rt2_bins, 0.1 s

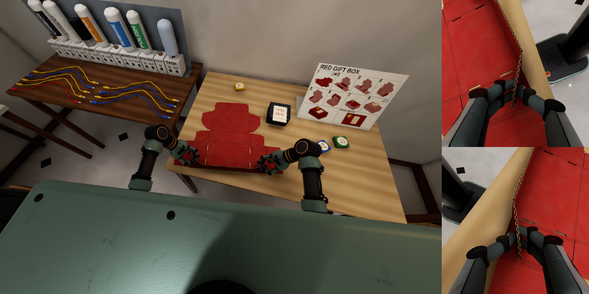R 385 -164 50, -4 50 -86, 90 39 18, 0, tips 0 -6 144, 12 8 147, -12 9 146. L 384 173 52, -5 -50 -86, -90 39 -18, 0, tips 0 9 145, 12 -5 145, -12 -7 146. Base. Camera 114 6 739, 46 6 -89, 12 -99 0

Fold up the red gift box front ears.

0 132 131 128 127 118 151 255 128 128 128 128 128 128 128 128 128 132 125 128 129 117 107 255 128 128 128 128 128 128 128 128 128 128 128 128
